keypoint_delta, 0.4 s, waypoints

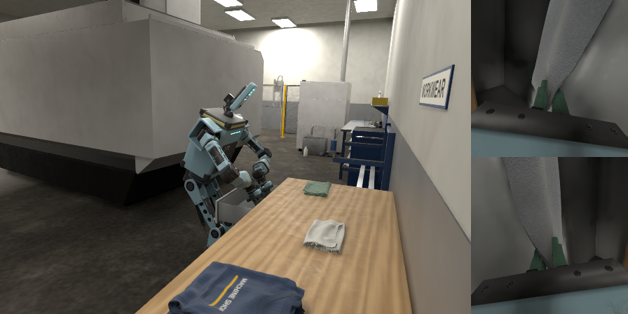R 186 762 1946, 47 86 -20, 79 -51 -33, 12. L 285 762 2149, 49 85 -20, -78 53 33, 10. Base. Camera 1449, 0 20 98, 100 -2 0

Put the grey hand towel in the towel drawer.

R457540518515493493506495497 L456541518516492494507494498 B500500500
